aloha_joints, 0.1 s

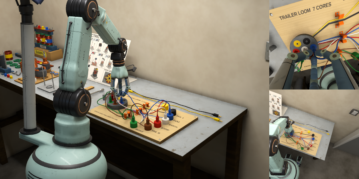R joints -8 4 122 -6 49 154, 338 38 90, -7 -6 -100, -79 -61 10, 10, tips 0 -14 146, 12 6 146, -11 6 146. Torso joints 241. Base. Camera -943 -977 782, 75 54 -38, 57 -82 -5
[-0.147, 0.071, 2.131, -0.097, 0.861, 2.691, 0.07, 0.000, -0.014, 0.146, 0.012, 0.006, 0.146, -0.011, 0.006, 0.146, 0.241, 0.000, 0.000, 0.000]

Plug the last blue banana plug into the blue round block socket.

[-0.146, 0.031, 2.099, -0.090, 0.934, 2.681, 0.18, 0.000, -0.021, 0.146, 0.018, 0.011, 0.146, -0.018, 0.010, 0.147, 0.241, 0.000, 0.000, 0.000]
